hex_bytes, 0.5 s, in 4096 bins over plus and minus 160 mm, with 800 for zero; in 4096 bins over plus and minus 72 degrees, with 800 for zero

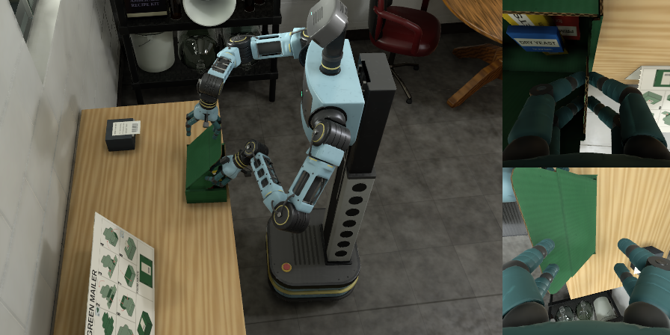R -169 1334 1271, -21 98 -1, -98 -21 -3, 77, tips 19 -46 131, 19 47 131, -19 47 131, -19 -47 131. L -138 1477 1166, -74 67 -3, 6 2 -100, 0, tips 18 7 130, 19 -6 130, -19 -7 130, -19 6 130. Base. Camera 2395, 0 77 64, 100 -1 0

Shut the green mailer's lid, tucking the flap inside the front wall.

7E372F8858008047ED4EC8008008008008008008008008008008008007FB800805800800800F657FF8E78608006DA8928006A28C080094A8B3800800800
